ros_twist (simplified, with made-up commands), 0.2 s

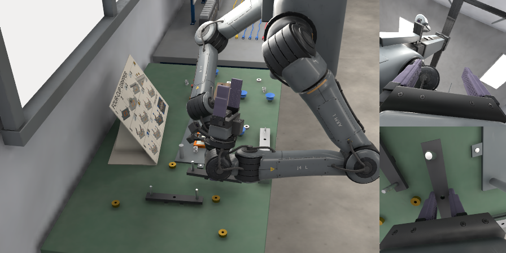R 265 12 52, 0 -1 -100, -6 -100 1, 30. L 176 293 574, -10 -30 95, 20 93 32, 94. Base. Camera 36 1362 1191, 19 -81 -56, -98 -20 -4

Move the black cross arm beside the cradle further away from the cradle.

right_twist: {linear: {x: 0.033, y: 0.005, z: -0.042}, angular: {x: 0.00, y: 0.00, z: 0.22}}
right_gripper: {position: 0.000}
left_twist: {linear: {x: 0.000, y: 0.000, z: 0.000}, angular: {x: 0.00, y: 0.00, z: 0.00}}
left_gripper: {position: 0.094}
cmd_vel: {linear: {x: 0.000, y: 0.000}, angular: {z: 0.00}}
